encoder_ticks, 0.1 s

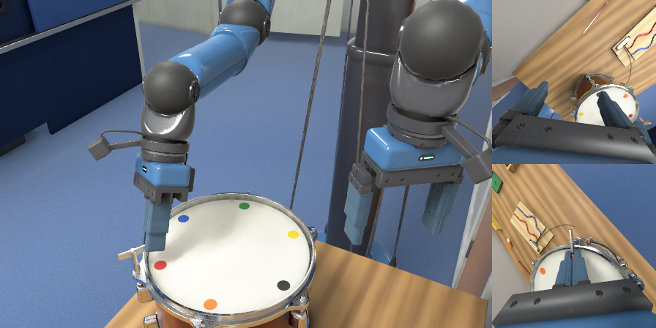R joints -10 41 57 -1 -72 -137, 753 -98 232, 43 7 -90, -48 -83 -29, 5. L joints 0 44 75 0 -114 -139, 672 216 333, 8 0 -100, 66 -75 6, 94. Torso joints 830. Camera 1124 260 709, -72 -40 -56, -48 88 -1
1933,2515,2697,2042,1228,491,5,2050,2545,2896,2051,755,471,94,830

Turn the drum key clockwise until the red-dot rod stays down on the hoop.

1927,2544,2649,2042,1244,751,7,2049,2546,2894,2051,757,471,94,830
